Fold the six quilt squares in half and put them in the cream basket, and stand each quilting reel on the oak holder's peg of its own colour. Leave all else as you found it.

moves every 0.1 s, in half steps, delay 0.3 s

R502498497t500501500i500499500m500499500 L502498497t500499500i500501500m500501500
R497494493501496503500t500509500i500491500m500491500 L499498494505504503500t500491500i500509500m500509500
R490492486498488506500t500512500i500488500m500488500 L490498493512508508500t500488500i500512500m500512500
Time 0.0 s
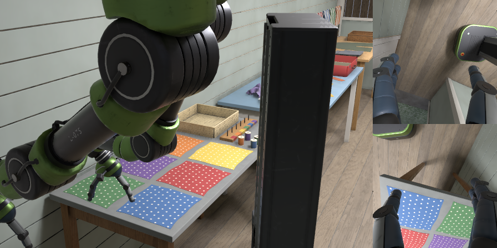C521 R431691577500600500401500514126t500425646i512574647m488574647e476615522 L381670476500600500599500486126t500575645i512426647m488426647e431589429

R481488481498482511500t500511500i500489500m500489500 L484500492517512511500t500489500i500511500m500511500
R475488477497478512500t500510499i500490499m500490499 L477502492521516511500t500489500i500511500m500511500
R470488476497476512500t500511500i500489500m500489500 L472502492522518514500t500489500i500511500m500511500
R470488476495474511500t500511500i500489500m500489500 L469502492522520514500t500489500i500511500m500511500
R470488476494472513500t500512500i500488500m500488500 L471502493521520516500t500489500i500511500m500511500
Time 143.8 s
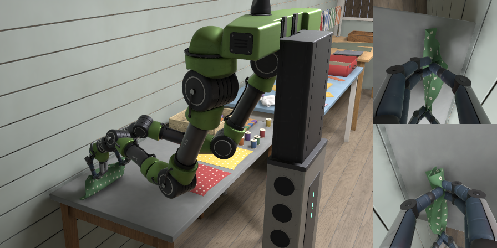C521 R425704678470593519580536451000t500506641i512519645m488520645e537667637 L404703644470593519421464549000t500499643i512485645m488488647e491667561

R556544465507498512500 L554546464507500512500
R556542465506498509500 L554542464505500510500
R555540466505500508500 L554542464505500508500
R550536470506500506500 L549536468505500508500
R542530475504500505500 L542530472
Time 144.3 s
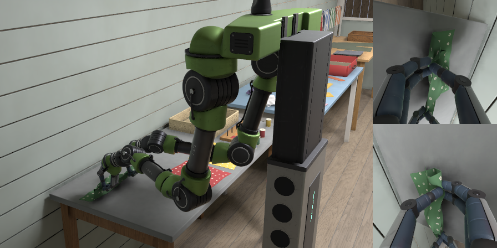C521 R435713671461589524576545453000t500507641i512519645m488520645e553672632 L414713637461589524424455547000t500499643i512485645m488488647e502672549

R532522480502500504500 L532520480502500504500
R523514486 L521514485
hold
L506504494
R504500498
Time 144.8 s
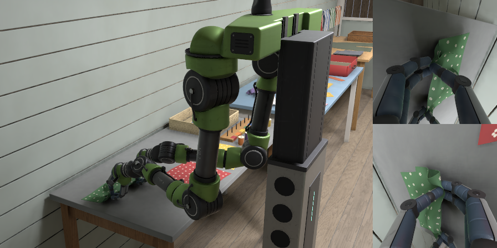C521 R444719666458587526574550454000t500507641i512519645m488520645e565674629 L423719632458587526426450546000t500499643i512485645m488488647e510674540

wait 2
R503500499t500504497i500492498m500492498 Lt500491494i500505498m500512495
Rt500489502i500499499m500498499 Lt500506500i500498500m500501498
Rt500471505i500506501m500505501 Lt500523502i500490502m500488500
Rt500470504i500510501m500508501 Lt500529502i500487502m500483500
Rt500474502 Lt500525502
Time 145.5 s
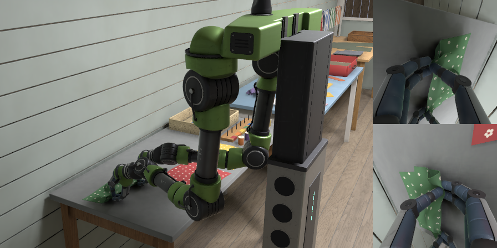C521 R445720665458587526574550454000t500506641i512519645m488520646e567674628 L424720631458587526426450546000t500499643i512485645m488488647e511674539

Lt500513500
Rt500494500 Lm500497500
Lt500501500
hold
hold
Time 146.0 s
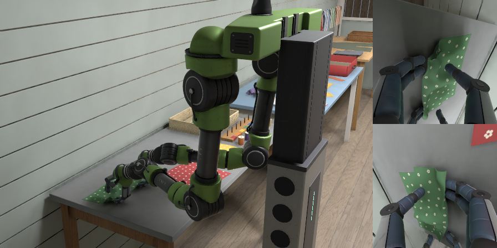C521 R445720666458587526574550454037t500473645i512527646m488527646e567674628 L424720631458587526426450546038t500528646i512473647m488473646e512674539

R501498498 L501496498
R501496498
R501494498 L501494498
R501492498 L501492498
R501492498 L501492498
R503492499 L501490498
R503492499 L503492499
R503490499 L503490499
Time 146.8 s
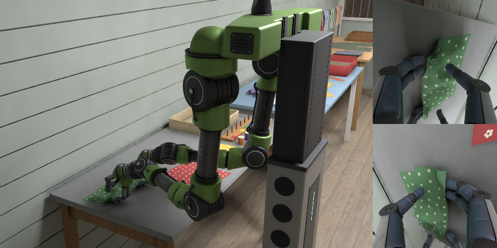C521 R445720665458587526574550454040t500471645i512528646m488528646e567674628 L424719631458587526426450546040t500529646i512472647m488472646e512674539

R501488498 L502490501
R500486500 L500486500
R500482500498500499500 L500480500498498499500
R500474500497500493500 L500474500497498493500
R499466502493500486500 L500466500491500487500
